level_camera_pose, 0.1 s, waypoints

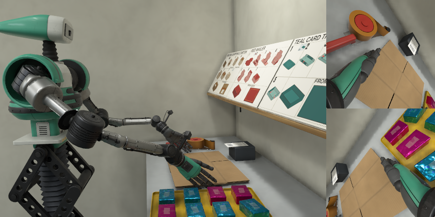R 123 423 1136, 26 35 90, 67 61 -43, 30, tips 55 104 75, 27 144 97, 5 153 102, -14 143 100, -39 121 88. L 89 425 1520, 41 36 -84, -58 -60 -54, 29, tips 55 -104 74, 27 -144 97, 5 -154 102, -12 -143 100, -38 -121 88. Base. Camera 503, -1 14 99, 100 6 0
R531606534526535590567561457030t500500500i500500500m500500500r500500500l500500500 L522606630541536416442440446029t500500500i500500500m500500500r500500500l500500500 B500500500

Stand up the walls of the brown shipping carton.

R531607534526534590566562458031r495502497l499502496 L522608630541534415442438447029r490497497l497497495
